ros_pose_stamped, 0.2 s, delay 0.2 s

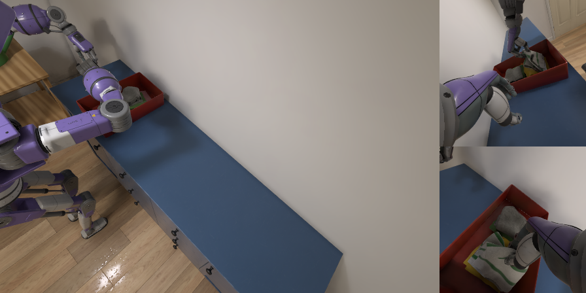R 481 36 120, -27 0 -96, 96 -1 -27, 5, tips 15 27 125, 22 47 125, 7 47 125, -10 43 56. L 523 281 174, 0 0 -100, -31 95 0, 40, tips 15 -19 124, 24 -75 125, 6 -75 125, -10 -40 66. Base. Camera 175 -805 1000, 49 26 -83, 66 -73 16
right_pose: {position: {x: 0.4806, y: 0.0360, z: 0.1200}, orientation: {x: -0.703, y: -0.698, z: 0.096, w: 0.097}}
right_gripper: {position: 0.0051}
right_thumb: {thumb_x: 0.0148, thumb_y: 0.0268, thumb_z: 0.1250}
right_index: {index_x: 0.0219, index_y: 0.0471, index_z: 0.1246}
right_middle: {middle_x: 0.0072, middle_y: 0.0466, middle_z: 0.1248}
right_ring: {ring_x: -0.0099, ring_y: 0.0430, ring_z: 0.0560}
left_pose: {position: {x: 0.5233, y: 0.2814, z: 0.1736}, orientation: {x: -0.155, y: 0.988, z: -0.001, w: 0.001}}
left_gripper: {position: 0.0403}
left_thumb: {thumb_x: 0.0151, thumb_y: -0.0193, thumb_z: 0.1242}
left_index: {index_x: 0.0236, index_y: -0.0746, index_z: 0.1255}
left_middle: {middle_x: 0.0063, middle_y: -0.0745, middle_z: 0.1252}
left_ring: {ring_x: -0.0098, ring_y: -0.0402, ring_z: 0.0662}
base: {forward: 0.0000, left: 0.0000, turn_left: 0.000}

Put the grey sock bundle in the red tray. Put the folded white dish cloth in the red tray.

right_pose: {position: {x: 0.4847, y: 0.0365, z: 0.1180}, orientation: {x: -0.703, y: -0.698, z: 0.097, w: 0.097}}
right_gripper: {position: 0.0000}
right_thumb: {thumb_x: 0.0175, thumb_y: 0.0545, thumb_z: 0.1158}
right_index: {index_x: 0.0199, index_y: 0.0354, index_z: 0.1193}
right_middle: {middle_x: 0.0053, middle_y: 0.0373, middle_z: 0.1191}
right_ring: {ring_x: -0.0099, ring_y: 0.0423, ring_z: 0.0565}
left_pose: {position: {x: 0.5233, y: 0.2814, z: 0.1737}, orientation: {x: -0.155, y: 0.988, z: -0.001, w: 0.001}}
left_gripper: {position: 0.0402}
left_thumb: {thumb_x: 0.0150, thumb_y: -0.0194, thumb_z: 0.1242}
left_index: {index_x: 0.0234, index_y: -0.0752, index_z: 0.1254}
left_middle: {middle_x: 0.0063, middle_y: -0.0745, middle_z: 0.1253}
left_ring: {ring_x: -0.0098, ring_y: -0.0402, ring_z: 0.0663}
base: {forward: 0.0000, left: -0.0001, turn_left: 0.000}
